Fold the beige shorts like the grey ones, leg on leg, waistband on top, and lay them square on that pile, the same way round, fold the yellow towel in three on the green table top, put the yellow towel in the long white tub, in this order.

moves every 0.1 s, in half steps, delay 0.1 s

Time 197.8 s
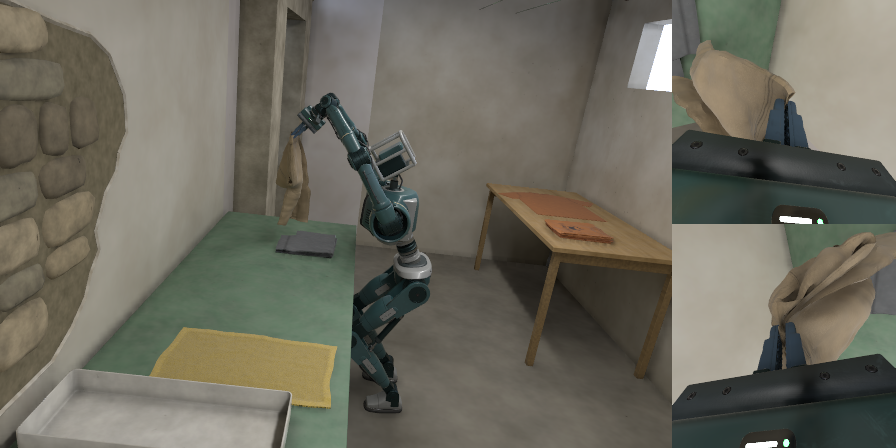C518 R462585845433574502573567490007e539594883 L459584809433573511426432503003e532593760

R480506521501500503500 L480508521
R485506517 L485506517500500504500
R487506513501500503500 L489506514
R490506508 L490508508
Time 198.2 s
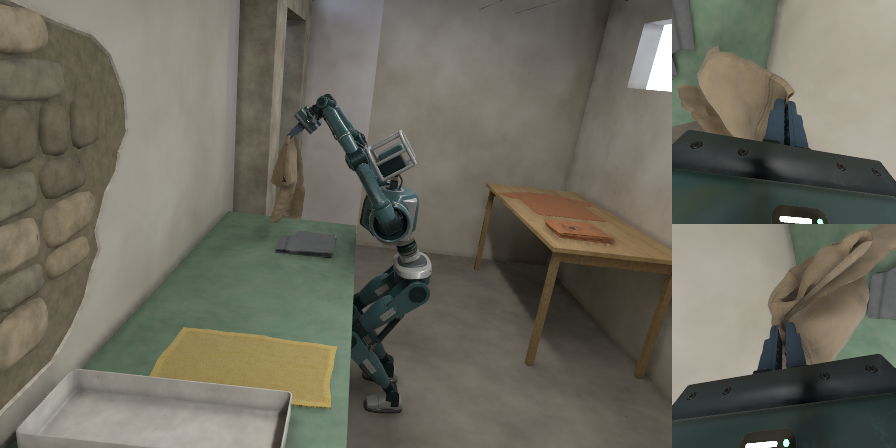C518 R458586849432573502573568490007e538596886 L455586814432573510427431504003e531595766

R492508505 L491510507
R495510504 L493512503
R495512504 L495514501501500498500
R496514502498500499500 L496514502
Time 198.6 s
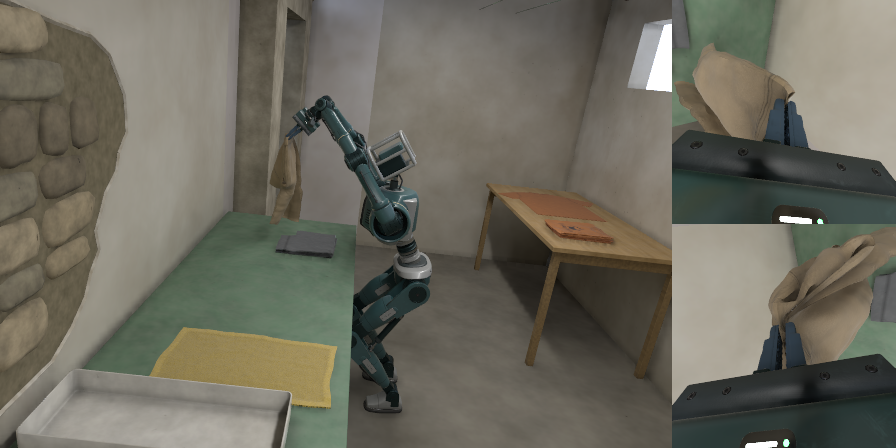C518 R457588851431572503572569490007e537597888 L453588815432572510428431504003e530596766

R496516502499500497500 L496516502499500497500
R497516501 L498516503
R497516501 L497518501
R499516502498500499500 L497516501
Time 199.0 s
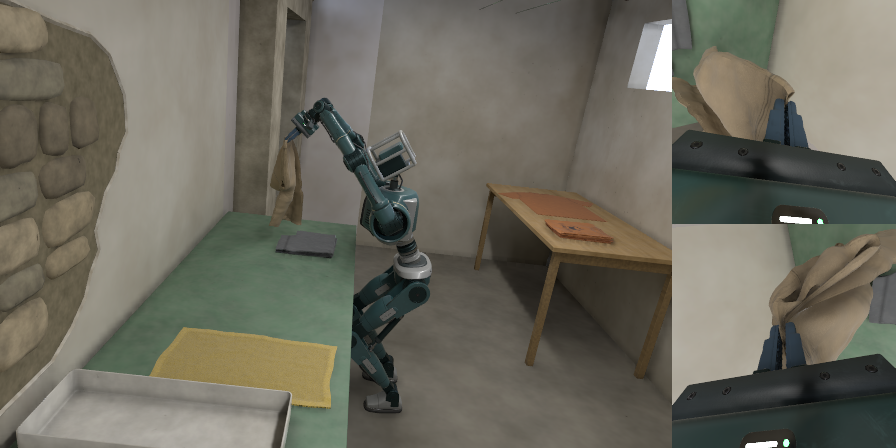C518 R456592851432573502573568490007e537598890 L453592816433573510426432504003e529596765

R500516500499500497500 L498516499501500498500
R500514500 L500514500
R500510500 L500512500
R502504501 L500506500498500499500
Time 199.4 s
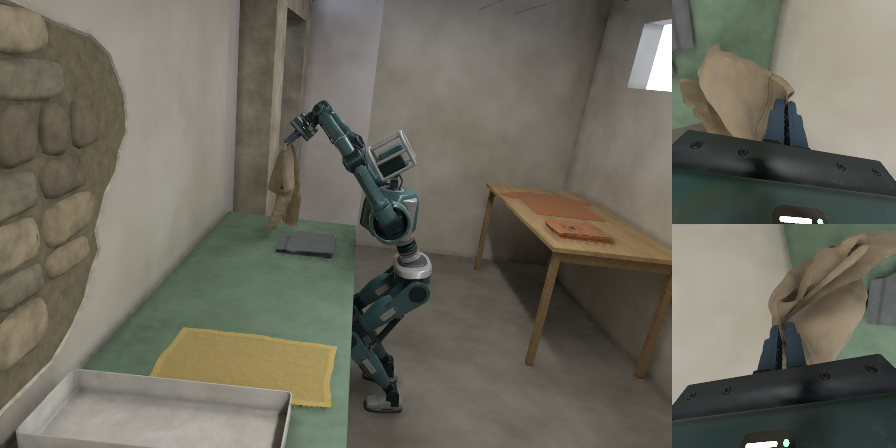C518 R455595851433574502574567490007e536599892 L452595816433574510426433503003e528597761

hold
L502500501500500500500
hold
hold
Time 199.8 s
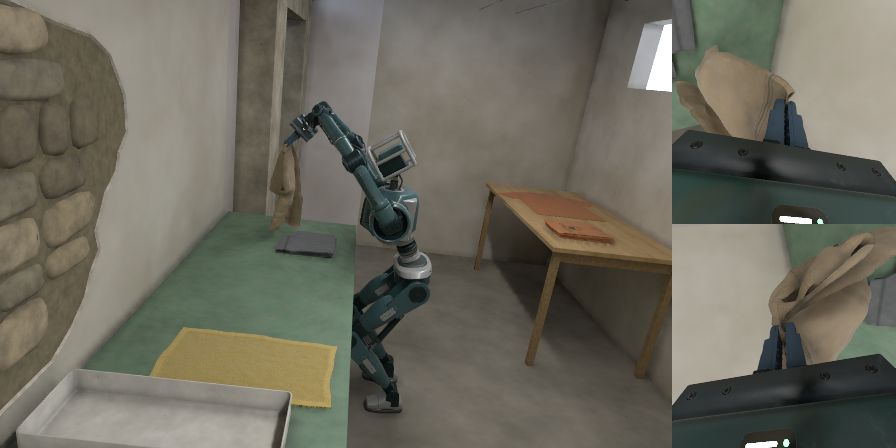C518 R455596851433574502574567490007e536599892 L452596816434574510426433504003e527597761

hold
R500500500
hold
hold
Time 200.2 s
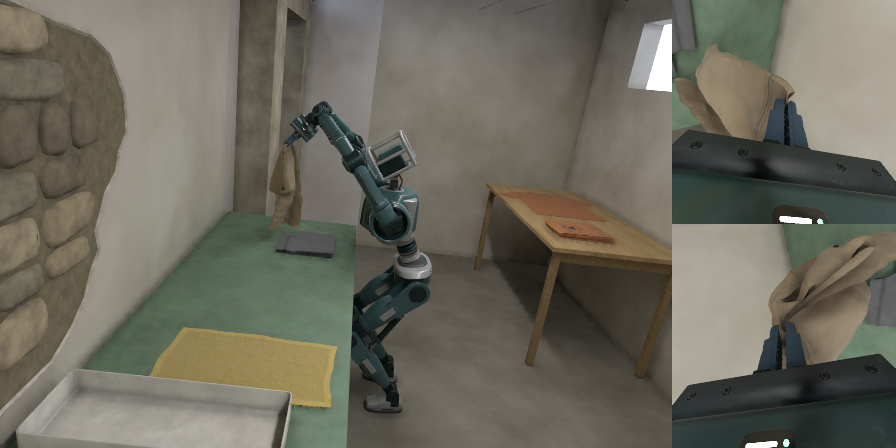C518 R455596851433574502574567490007e536599892 L452596816434574510426433504003e527597761

hold
hold
hold
hold
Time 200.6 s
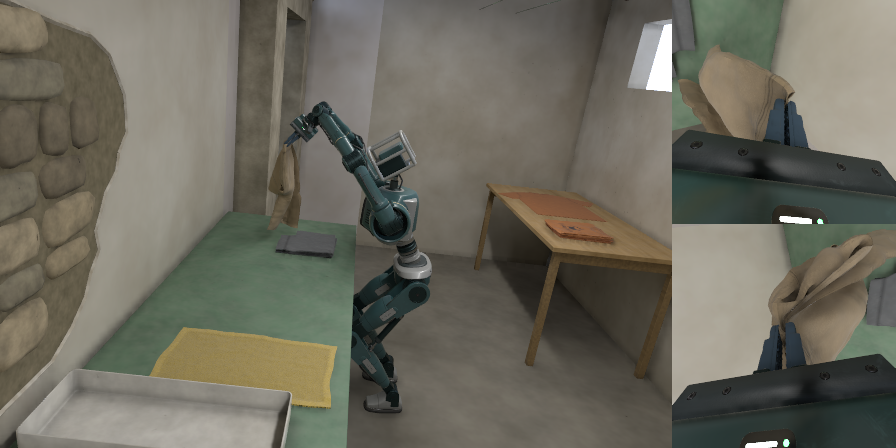C518 R455596851433574502574567490007e536599892 L452596816434574510426433504003e527597761

hold
hold
hold
hold
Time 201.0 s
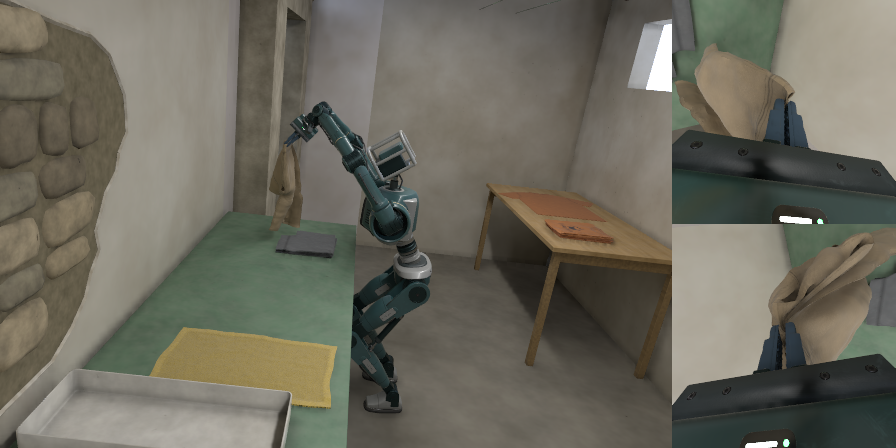C518 R455596851433574502574567490007e536599892 L452596816434574510426433504003e527597761

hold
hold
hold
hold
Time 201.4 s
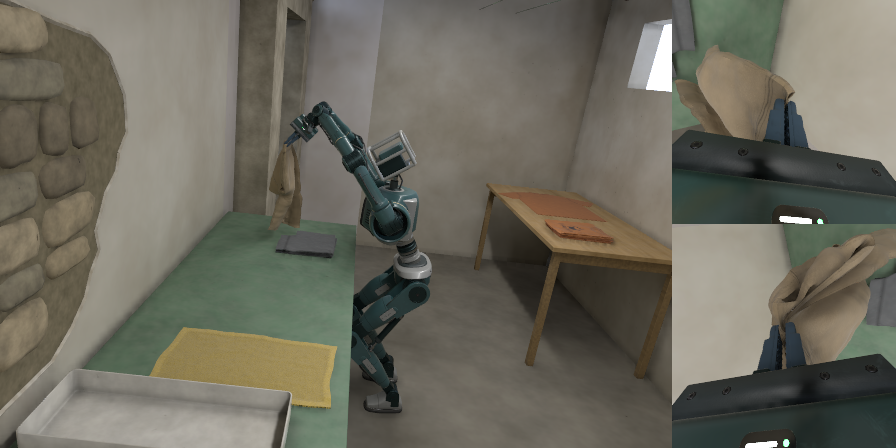C518 R455596851433574502574567490007e536599892 L452596816434574510426433504003e527597761

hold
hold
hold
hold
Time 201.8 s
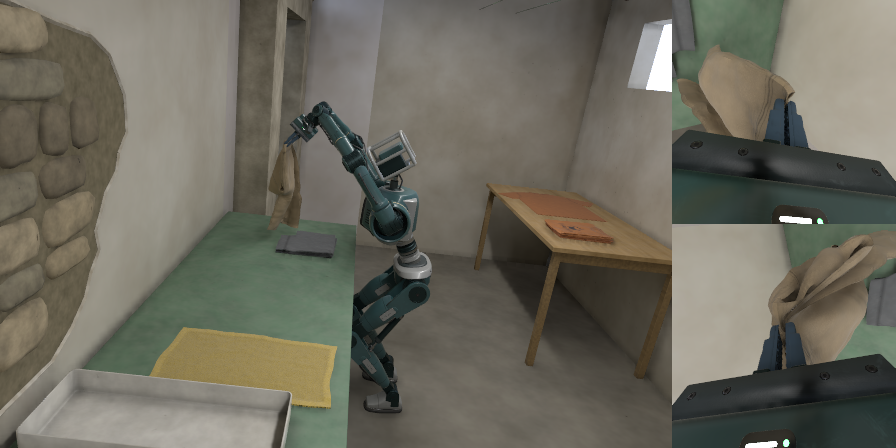C518 R455596851433574502574567490007e536599892 L452596816434574510426433504003e527597761

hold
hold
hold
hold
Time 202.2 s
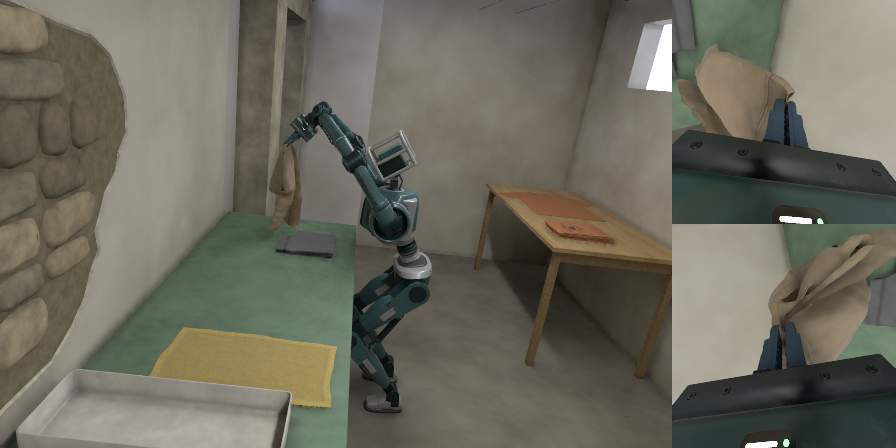C518 R455596851433574502574567490007e536599892 L452596816434574510426433504003e527597761

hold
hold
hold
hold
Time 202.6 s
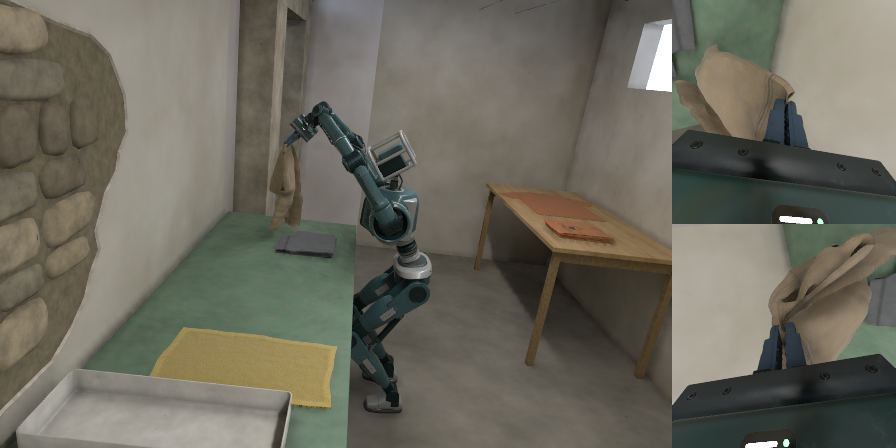C518 R455596851433574502574567490007e536599892 L452596816434574510426433504003e527597761

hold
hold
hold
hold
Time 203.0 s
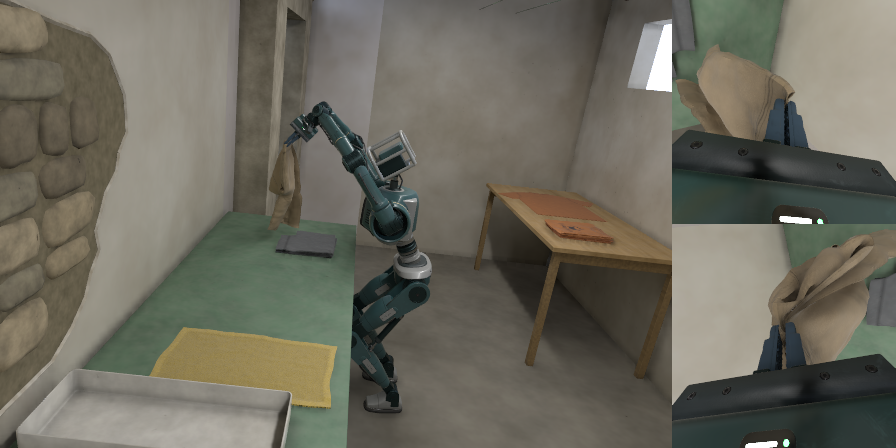C518 R455596851433574502574567490007e536599892 L452596816434574510426433504003e527597761

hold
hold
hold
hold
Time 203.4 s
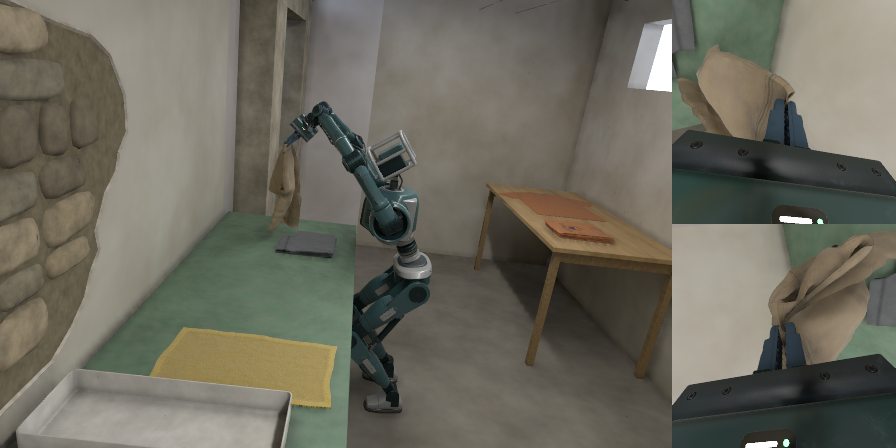C518 R455596851433574502574567490007e536599892 L452596816434574510426433504003e527597761

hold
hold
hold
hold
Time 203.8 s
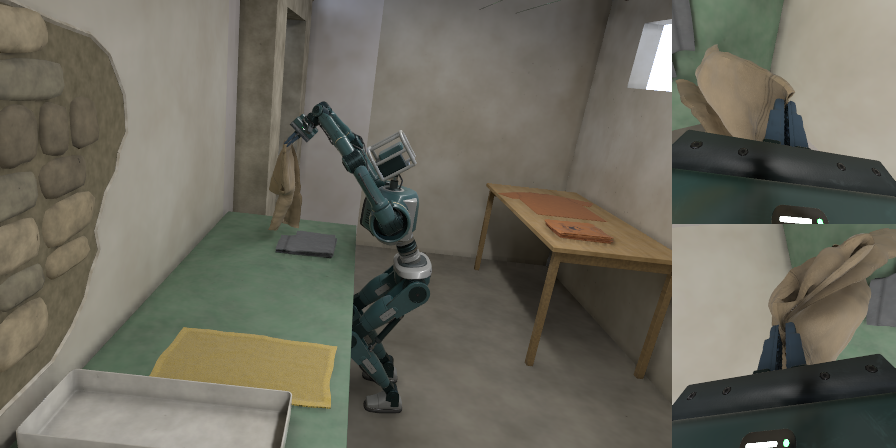C518 R455596851433574502574567490007e536599892 L452596816434574510426433504003e527597761

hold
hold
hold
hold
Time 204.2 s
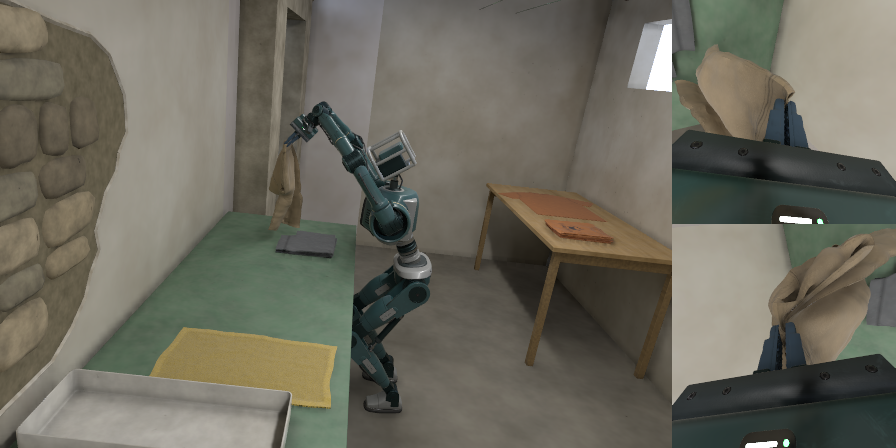C518 R455596851433574502574567490007e536599892 L452596816434574510426433504003e527597761

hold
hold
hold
R501502498 L500504500
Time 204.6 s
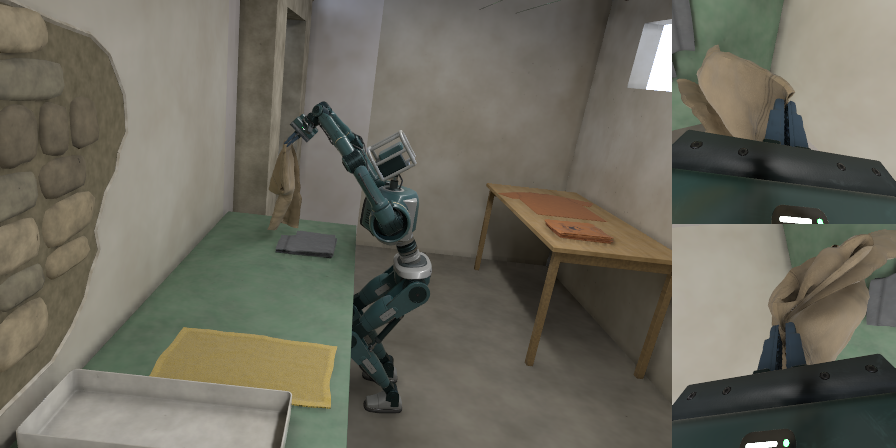C518 R455596851433574502574567490007e536599892 L452596816434574510426433504003e527597761

R501508498 L501508498
R501512498499500497500 L499512497499500497500
R499512497 L500512496
R500512496 L500512496499500497500
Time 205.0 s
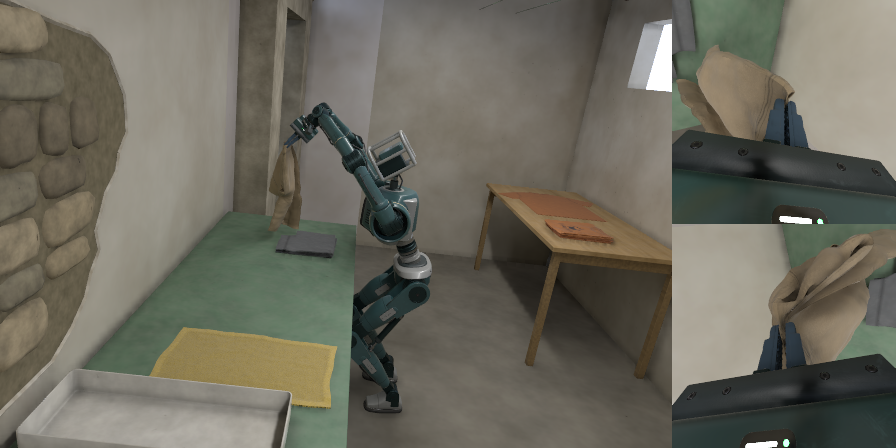C518 R456598851434575502574566490007e536600893 L452598815434575510425434504003e527597760

R501510494501502498500 L501512494
R502510492499502497500 L501510494501500498500
R501508491499500497500 L501510491499500497500
R502506489 L503508488500500496500
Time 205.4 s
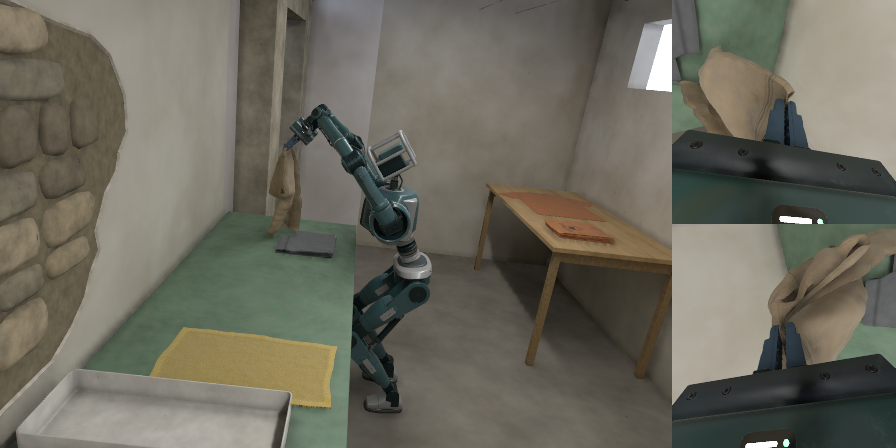C518 R456601850435576502576565489007e535600893 L452600814435576510424435504003e527597757

R503504488499500497500 L504506486
R504504481499500497500 L504504481499500497500
R506504478499500497500 L505502480499500497500
R505504475500500496500 L505502475500500496500
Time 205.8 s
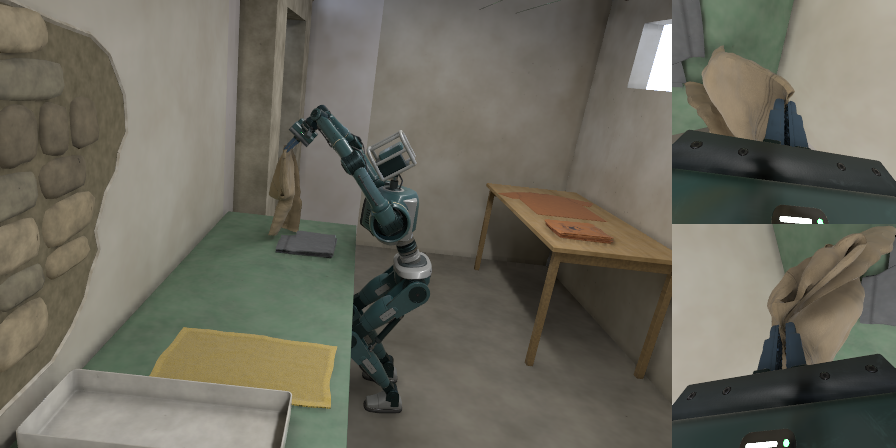C518 R456602847437577502577563489007e534600891 L453602811437577510423437504003e526597754

R507502474 L508502472
R507502469499498497500 L507504469499500497500
R509500470499498497500 L509502470498500496500
R508500472499500497500 L509502473499500495500
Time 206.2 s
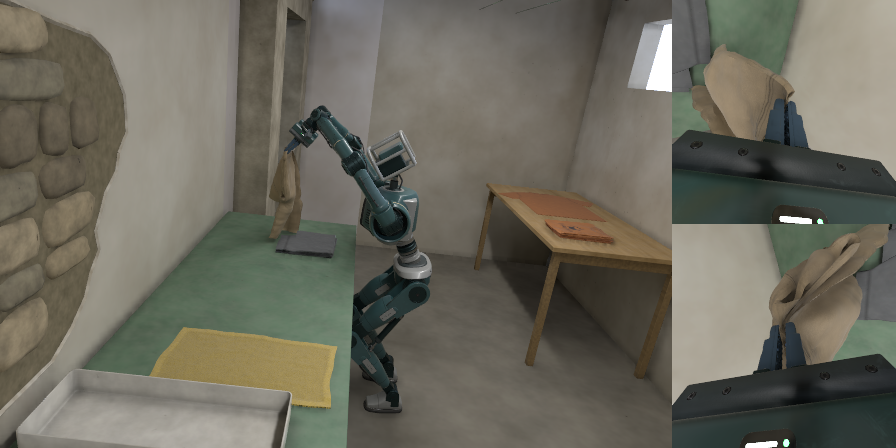C518 R457603841439579502579561489007e533600887 L454602806439579510421439504003e527597748

R508502472499500497500 L509502473500500496500
R509502473499500497500 L508502472500500496500
R511500474500500496500 L508502475
R509500477 L509502477499500497500
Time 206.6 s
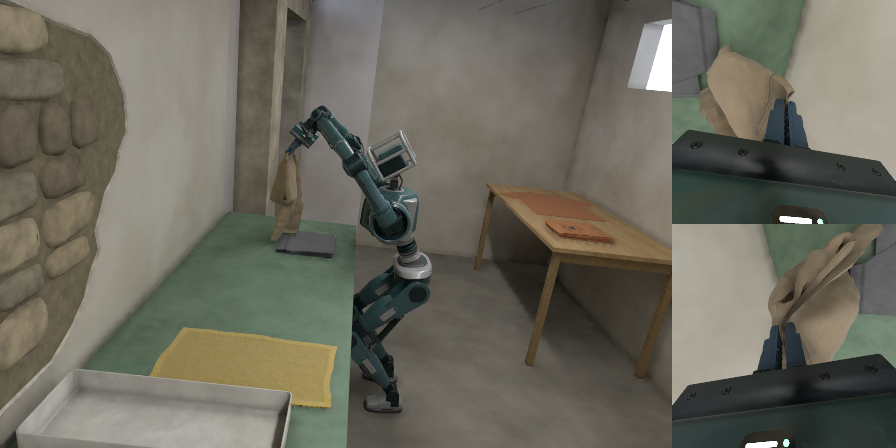C518 R459603835441581501580559489007e533599883 L456603800442581510419441504003e527597743

R509500477499500497500 L509502477499500497500
R508500479499500497500 L508502479500500496500
R508500479499500497500 L508502479
R508502479499500497500 L508502479499500497500
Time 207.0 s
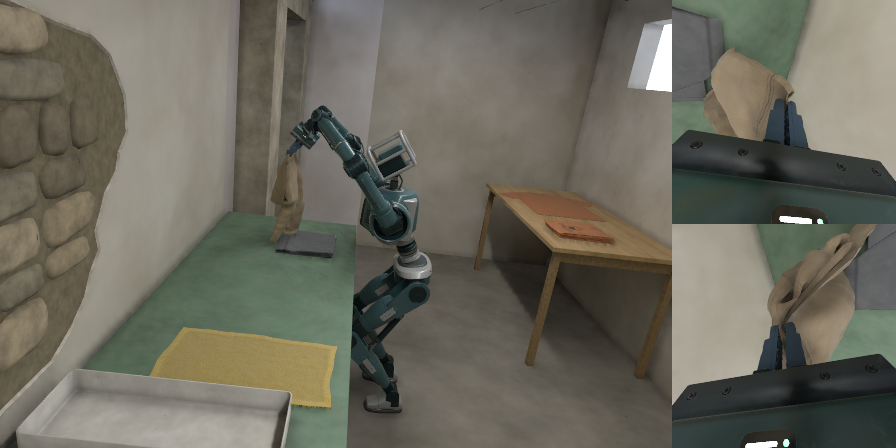C518 R460604830443582501582557489007e532598879 L457603795444582509418443504003e528598739

R509500482499500497500 L510500480499500497500
R509500482499500497500 L509500482500500496500
R509500482499500497500 L508500484
R508500484 L507502485499500497500
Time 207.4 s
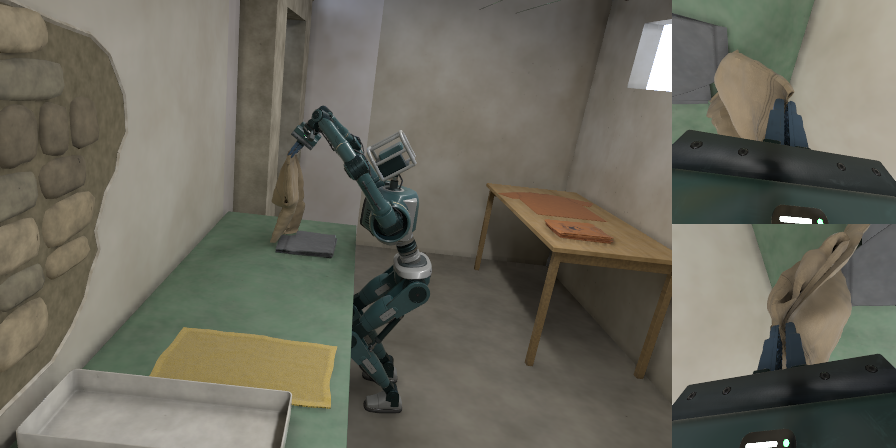C518 R462604826445583501583555489007e532598876 L459604790445583509417445504003e529598735

R505500487501500498500 L508500486499500497500
R506500490 L507500488
R506500490499500497500 L506500490499500497500
hold
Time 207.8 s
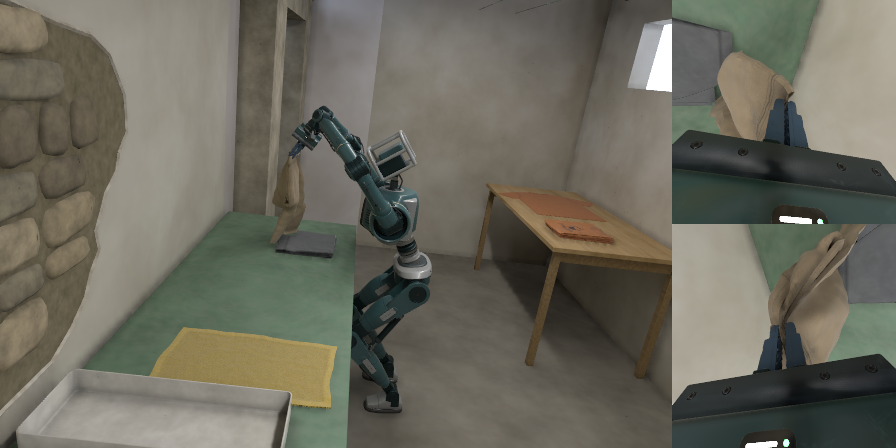C518 R463604823446584501584554489007e532598873 L460604787447584509416446504003e529598733

hold
L500500500
hold
hold
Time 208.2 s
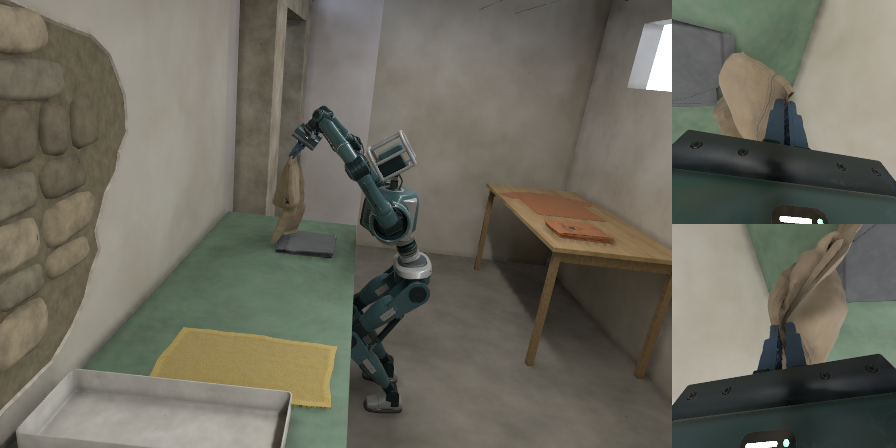C518 R464604822447585501584553489007e532598872 L461604787448585509415447505003e529598733

hold
hold
hold
hold
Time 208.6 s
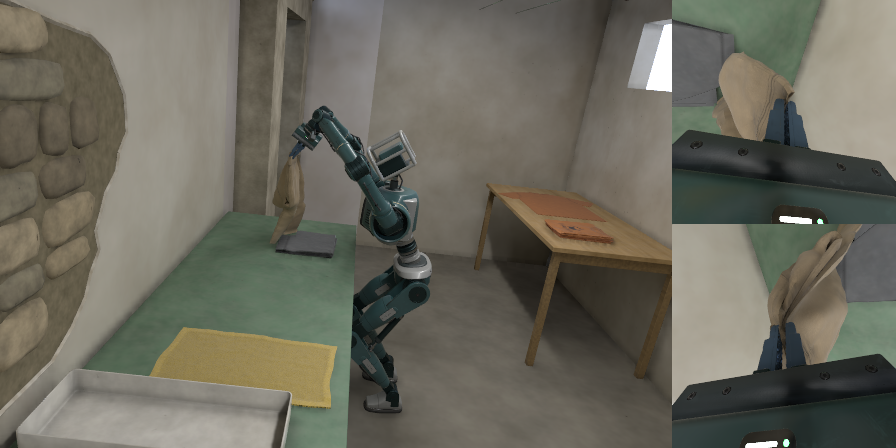C518 R464604822447585501584553489007e532598872 L461604787448585509415447505003e529598733

hold
hold
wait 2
R501498498
R508498498 L505500499
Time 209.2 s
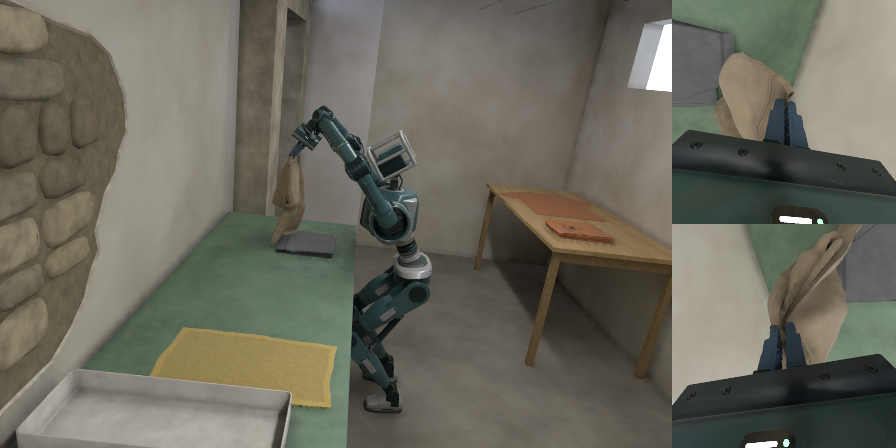C518 R464604822447585501584553489007e532598872 L461604787448585509415447505003e529598733

R520500498501498498500 L518502497499500497500
R531502500500498496500 L530502497
R536502498499500495500e515490514 L537502497500502496500
R542502497499500495500 L542504497500502493500
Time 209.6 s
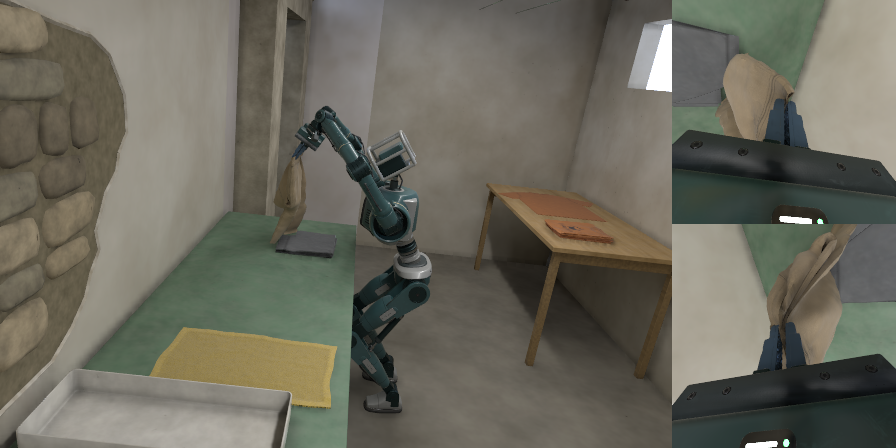C518 R468605822449586500585551490007e533597874 L465604786449585509415448505003e531598731

R546504497501500494500 L545504495498500492500
R549504497500500493500 L547504496500500493500
R549502497499500495500 L549506497500502493500
R549502497500498493500 L546506497500502493500
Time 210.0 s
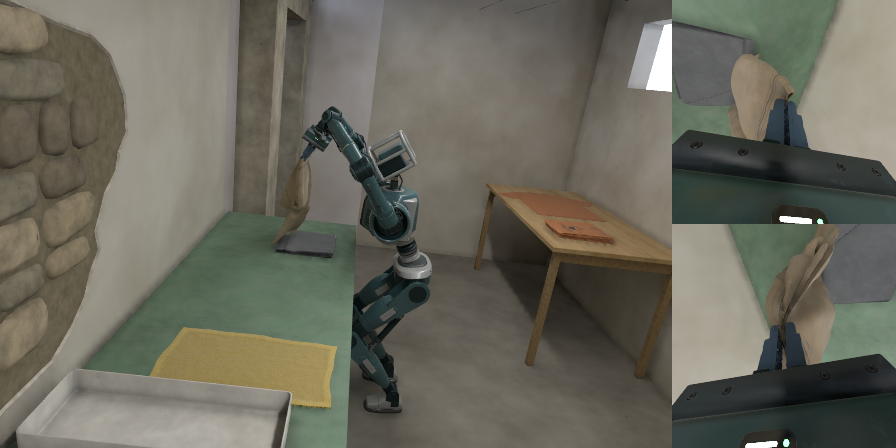C518 R478606821452588500587547489007e536595877 L475605785453588509412452505003e534598727

R543504498500498493500 L544504496500500493500e519494488
R538504499499500495500 L538502495499500495500
R534502497500500496500 L532504498499500495500
R524500498 L523502500
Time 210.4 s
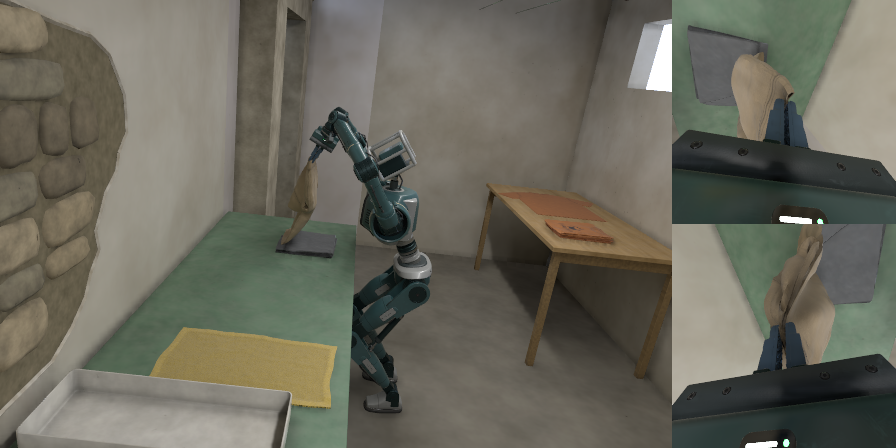C518 R487606820456590499589544490007e538594880 L483606784457590509410456507003e537597724

R510500499
L503500499
hold
hold
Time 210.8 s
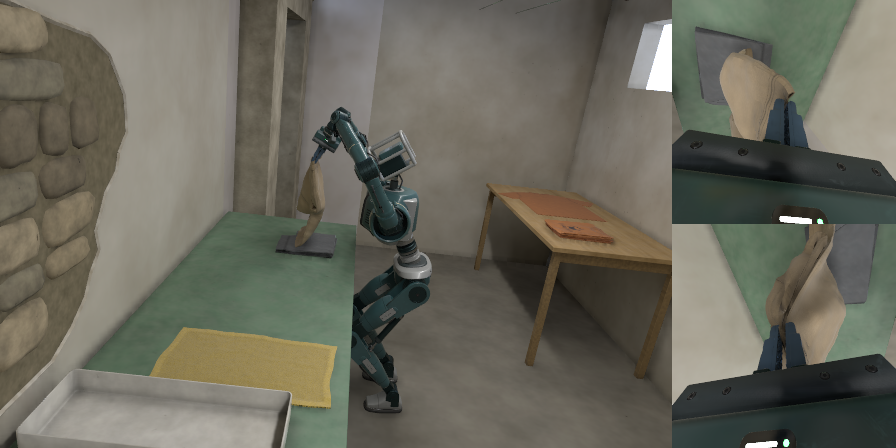C518 R489607820457590499590543490007e539594880 L486606784458590509410457506003e538597723

hold
hold
hold
hold
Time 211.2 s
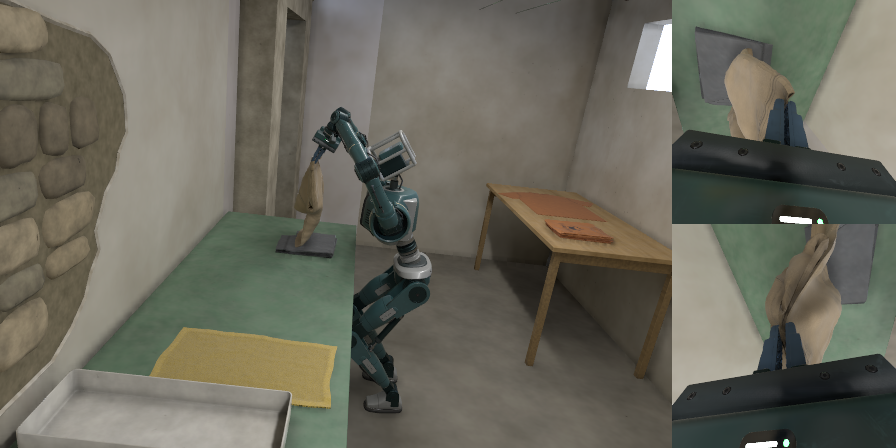C518 R489607820457590499590543490007e539594880 L486606784458590509410457506003e538597723

hold
hold
hold
hold
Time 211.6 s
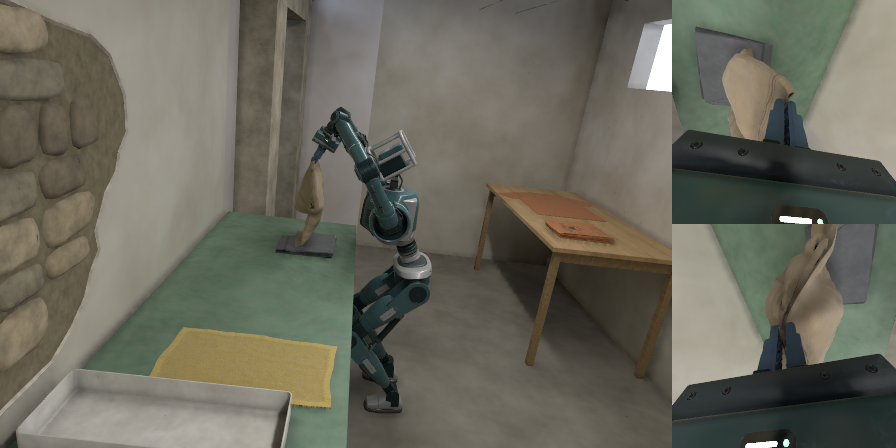C518 R489607820457590499590543490007e539594880 L486606784458590509410457506003e538597723

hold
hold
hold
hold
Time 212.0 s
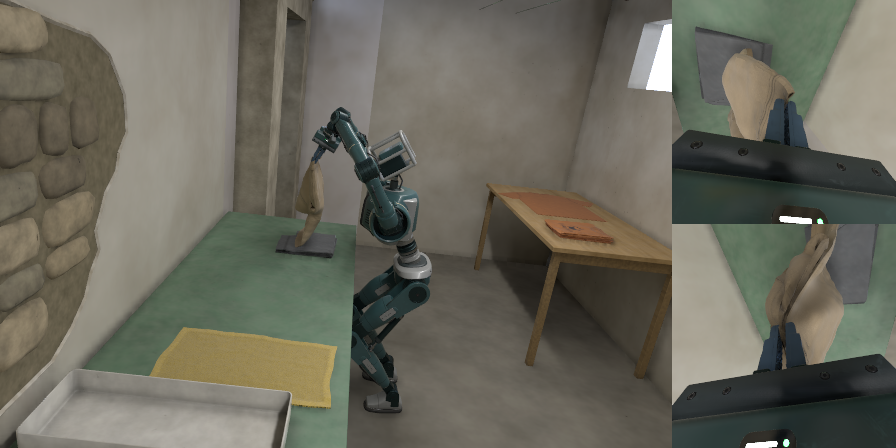C518 R489607820457590499590543490007e539594880 L486606784458590509410457506003e538597723

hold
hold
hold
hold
